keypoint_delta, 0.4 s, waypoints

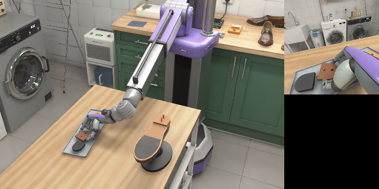R -264 960 1105, -56 69 -45, -63 0 78, 27, tips 16 12 122, 15 76 123, 7 32 76, -8 29 70, -17 31 61. Base. Camera 1844, 0 56 83, 100 1 0

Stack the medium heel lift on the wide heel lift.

R525444500495500510512500485t500511498i502486499m500500496r500500495l501500497
